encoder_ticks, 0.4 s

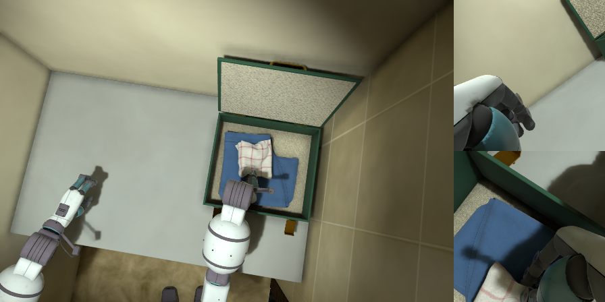R joints 32 -3 14 88 -16 -100 173, 725 -364 103, 72 -21 -66, -67 2 -74, 0, tips 24 55 151, 31 72 155, 6 63 152. L joints 17 43 -25 108 25 -36 20, 676 238 142, 40 -14 -91, -86 29 -42, 46, tips 21 -25 153, 30 -90 154, 6 -91 155. Torso joints 568. Base. Camera 629 -265 1330, 15 0 -99, -2 -100 0
2409,2014,2204,3054,1871,911,4012,0,24,55,151,31,72,155,6,63,152,2245,2533,1765,3277,2336,1634,2280,46,21,-25,153,30,-90,154,6,-91,155,568,0,0,2048

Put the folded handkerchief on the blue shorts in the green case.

2411,2032,2187,3037,1897,845,4005,0,25,78,140,29,49,145,7,60,150,2245,2533,1765,3276,2336,1634,2280,45,22,-24,153,29,-91,155,6,-90,154,569,0,0,2048
